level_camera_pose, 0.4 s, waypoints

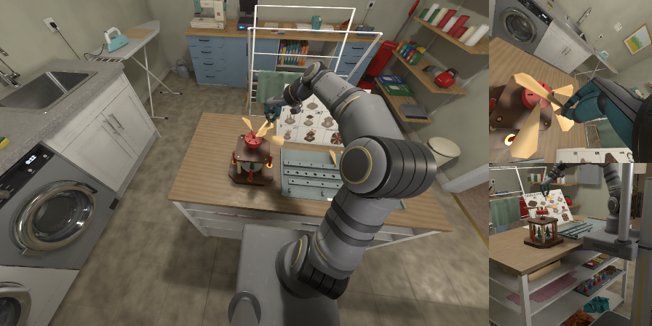R 101 414 500, -3 100 0, -81 -3 58, 0, tips 12 34 104, 14 45 105, 6 38 53. Base. Camera 709, 0 81 58, 100 0 0
R525604375497600500419497558000t500500500i500500500m500500500 B500500500

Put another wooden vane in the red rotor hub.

R514608368496600498400496508000t501508497i501493497 B500499500
